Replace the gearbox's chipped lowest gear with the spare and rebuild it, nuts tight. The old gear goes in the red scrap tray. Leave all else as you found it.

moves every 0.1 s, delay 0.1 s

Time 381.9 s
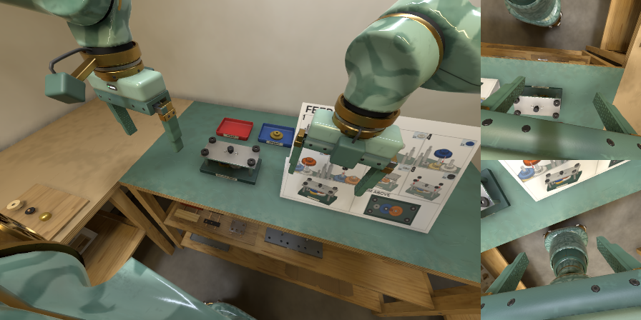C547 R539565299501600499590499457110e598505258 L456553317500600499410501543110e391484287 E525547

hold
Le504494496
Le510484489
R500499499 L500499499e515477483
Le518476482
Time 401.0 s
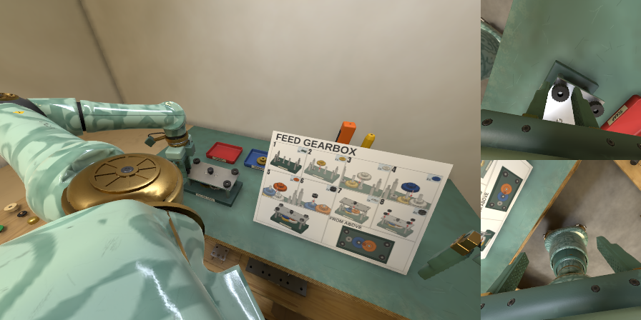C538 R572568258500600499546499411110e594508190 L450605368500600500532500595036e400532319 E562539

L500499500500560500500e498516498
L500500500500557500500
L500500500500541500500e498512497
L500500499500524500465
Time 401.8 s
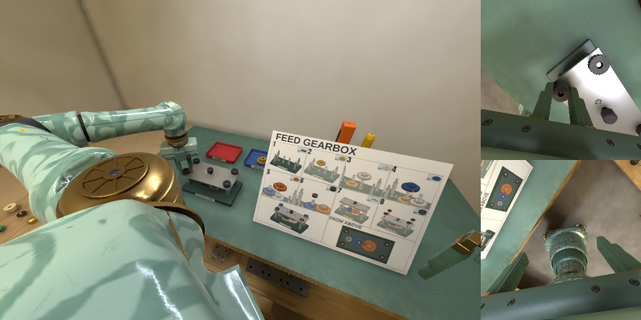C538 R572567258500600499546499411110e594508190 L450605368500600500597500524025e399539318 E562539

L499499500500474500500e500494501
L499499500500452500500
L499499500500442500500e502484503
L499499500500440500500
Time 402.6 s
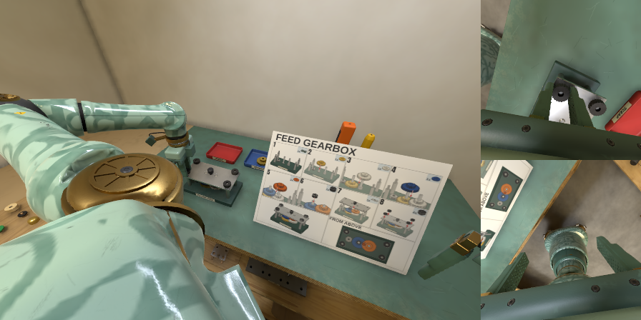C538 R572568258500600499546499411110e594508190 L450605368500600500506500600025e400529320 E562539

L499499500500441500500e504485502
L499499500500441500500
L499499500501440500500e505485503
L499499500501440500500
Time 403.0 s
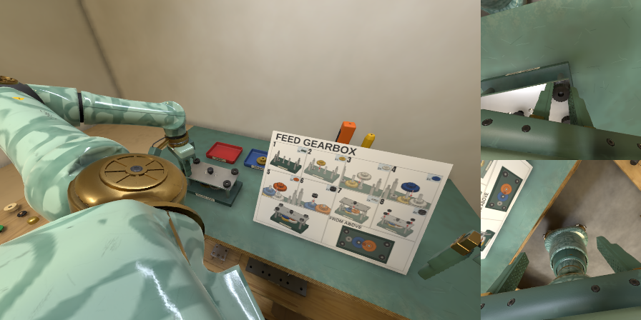C538 R572568258500600499546499411110e594508190 L450605368500600500418500558025e403521321 E562539

L499499500500440500500e506486503
L499499500500441500500
L499499500500440500500e507485503
L498499500500440500500
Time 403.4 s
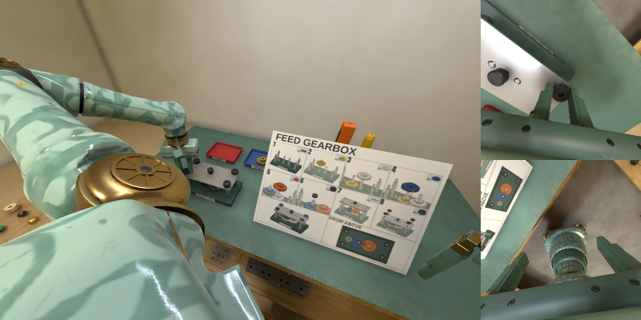C538 R572568258500600499546499411110e594508190 L450605368500600500401500483025e405516322 E562539

L498499500501440500500e508485503
L498499500501441500500
L498498500500441500500e510485504
L498498500500443500500
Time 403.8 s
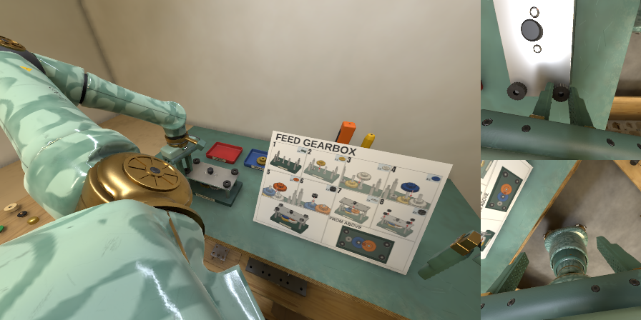C538 R572568258500600499546499411110e594508190 L450605368500600500452500412025e409509324 E562539

L498498500501458500500
L498498500501476501510e505494501
L498498500500489501500
hold
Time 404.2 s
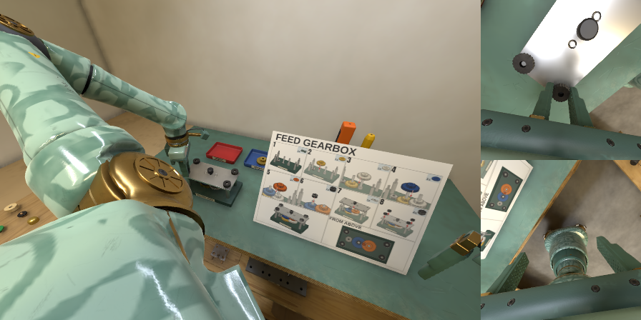C538 R572568258500600499546499411110e594508190 L450605368500600500514500401035e412505325 E562539

hold
hold
hold
L500500500500524500500
L500500500500547500500e490513496
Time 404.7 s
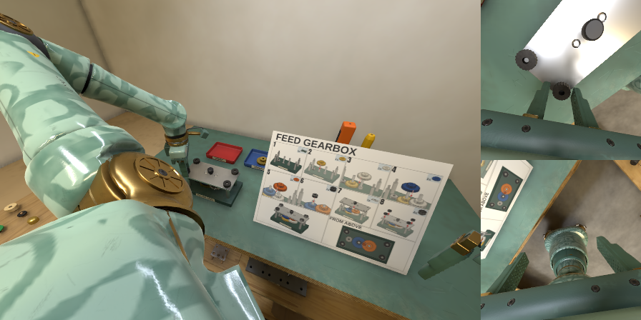C538 R572568258500600499546499411110e594508190 L450604368500600500516500401035e412504325 E562539

L500500500500555500500
L500500499500556500500e489515495
L500500499500556500500
L500499500499556500500e491516496
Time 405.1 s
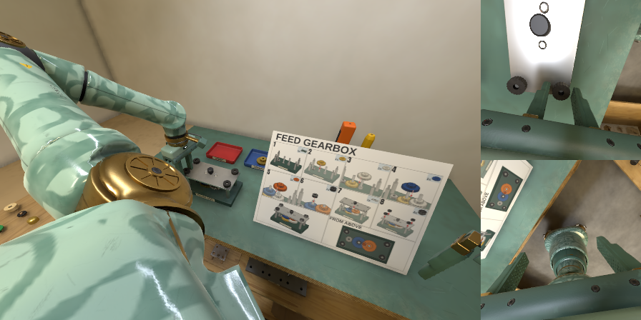C538 R572568258500600499546499411110e594508190 L450605368500600500443500418035e408510323 E562539

L500500500499556500500
L500500500500557500500e492515496
L499500499500557501500
L499499500500556501500e494514497
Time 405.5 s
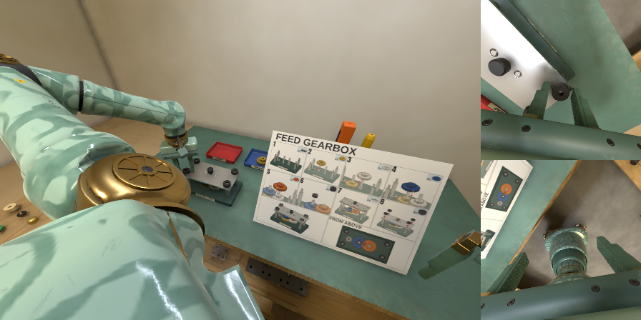C538 R572568258500600499546499411110e594508190 L450604368500600500400500500035e404518321 E562539

L500500500500556500500
L500500500500556500500e494514496
L500499499500556500500e495515497
L500499499500556501500e496515498
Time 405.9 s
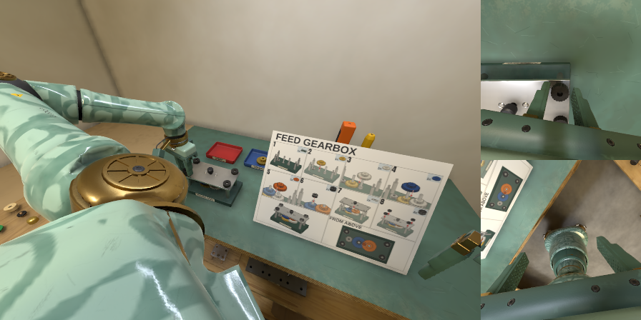C538 R572568258500600499546499411110e594508190 L450604368500600500434500575035e401524320 E562539

L500500500500556501500
L500500500499556500500e497515498
L500500500499556500500
L500500500500556500500e497515498
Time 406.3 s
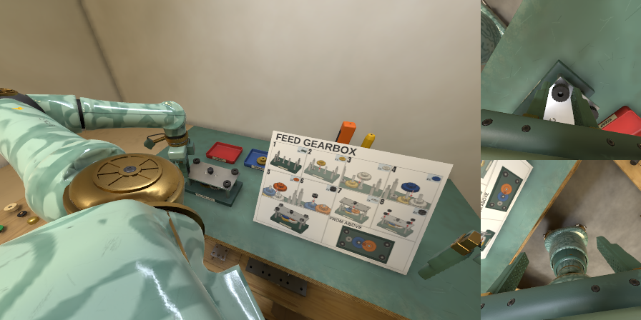C538 R572568258500600499546499411110e594508190 L450604368500600500502500600035e400529319 E562539

L500500499500556500500
L499499499500556500500e498516497
L499499500500556500500
L501499500500556500500e499517498
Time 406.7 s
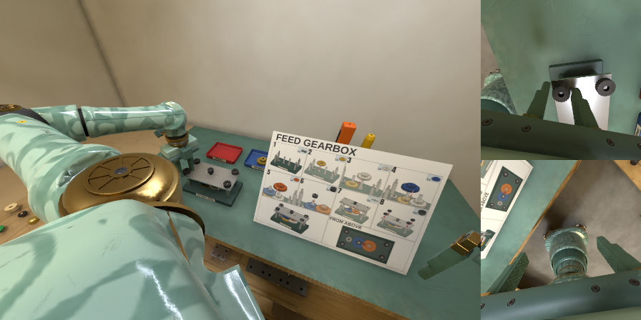C538 R572568258500600499546499411110e594508190 L450605368500600500576500565035e399536318 E562539

L500500500500556500500
L500500499500553500500e499516497
L500500500501537500500
L500500500500518500465
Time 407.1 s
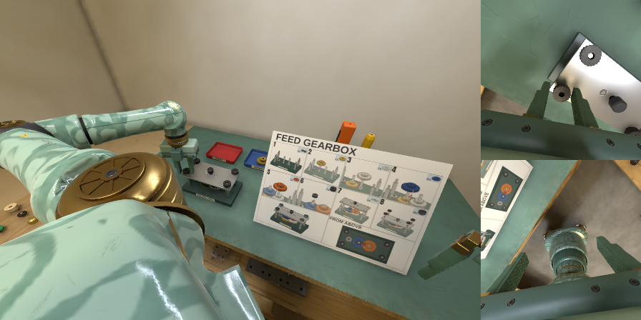C538 R572568258500600499546499411110e594508190 L450604368500600500599500488035e399542317 E562539

L499500499500507500500
hold
L499499500
hold
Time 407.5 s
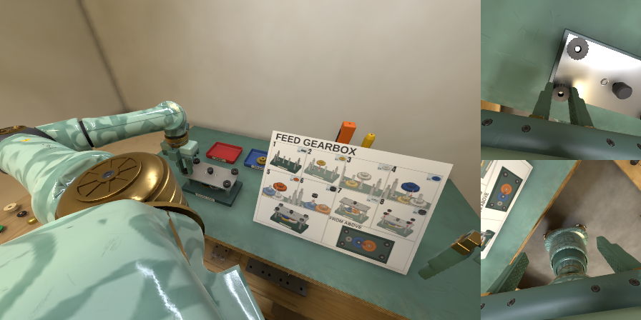C538 R572568258500600499546499411110e594508190 L450604368500600500595500470025e398544317 E562539

hold
L499499500500475500500
L499499500500451500500e500486502
L499499500500443500500
L499499500500443500500e500485501
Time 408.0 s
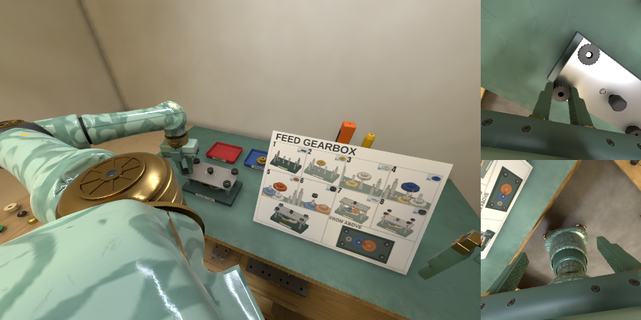C538 R572568258500600499546499411110e594508190 L450605368500600500599500516025e399539318 E562539

L499499500500443500500
L499498500500442500500e502485503
L499498500500442500500
L499498500501442500500e502485502
